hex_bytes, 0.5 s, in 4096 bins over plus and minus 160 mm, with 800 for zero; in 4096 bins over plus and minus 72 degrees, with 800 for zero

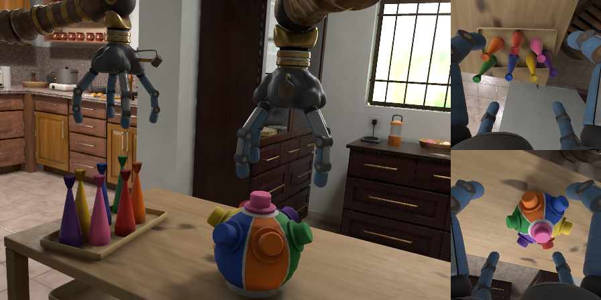R 121 170 753, 0 100 0, -53 0 85, 167, tips 0 -95 179, 92 0 179, 0 92 179, -92 0 179. L -267 133 1035, 0 100 0, 43 0 -90, 167, tips 0 95 179, 92 0 179, 0 -92 179, -92 0 179. Camera 466, 1 19 98, 100 -6 0

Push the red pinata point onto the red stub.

700B7DA047FF80370B4E780089A8027328007FF8007327FF8CE8007FF90B740C358067FD85C4F980075880272B8007FF8008D47FF8D58007FF
